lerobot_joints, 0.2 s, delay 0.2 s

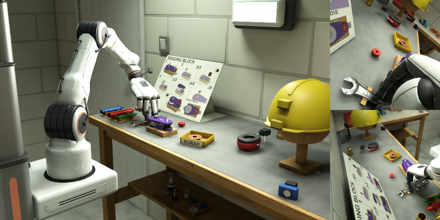R joints -34 36 81 -63 108 101, 589 210 21, -1 -1 -100, -8 -100 1, 12, tips 20 47 176, 33 79 178, 9 81 178, -14 61 80, -31 59 72. Torso joints 457. Base. Camera -511 -1127 533, 64 72 -26, 74 -67 -1
{"j1.pos": -33.6, "j2.pos": 35.8, "j3.pos": 80.7, "j4.pos": -62.8, "j5.pos": 108.0, "j6.pos": 100.7, "grip.pos": 9, "thumb_x.pos": 20.4, "thumb_y.pos": 46.6, "thumb_z.pos": 176.5, "index_x.pos": 33.4, "index_y.pos": 78.8, "index_z.pos": 177.8, "middle_x.pos": 9.0, "middle_y.pos": 80.6, "middle_z.pos": 177.8, "ring_x.pos": -14.0, "ring_y.pos": 60.9, "ring_z.pos": 79.6, "little_x.pos": -31.3, "little_y.pos": 59.5, "little_z.pos": 72.1, "t1.pos": 457.2, "forward.pos": 0.0, "left.pos": 0.0, "turn_left.pos": 0.0}

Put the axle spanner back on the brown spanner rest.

{"j1.pos": -33.6, "j2.pos": 35.9, "j3.pos": 80.7, "j4.pos": -62.8, "j5.pos": 108.0, "j6.pos": 100.7, "grip.pos": 12, "thumb_x.pos": 20.5, "thumb_y.pos": 45.4, "thumb_z.pos": 176.6, "index_x.pos": 33.9, "index_y.pos": 81.5, "index_z.pos": 177.3, "middle_x.pos": 9.4, "middle_y.pos": 83.2, "middle_z.pos": 177.4, "ring_x.pos": -14.3, "ring_y.pos": 60.6, "ring_z.pos": 79.1, "little_x.pos": -30.8, "little_y.pos": 59.5, "little_z.pos": 72.1, "t1.pos": 457.1, "forward.pos": 0.2, "left.pos": 0.0, "turn_left.pos": 0.0}
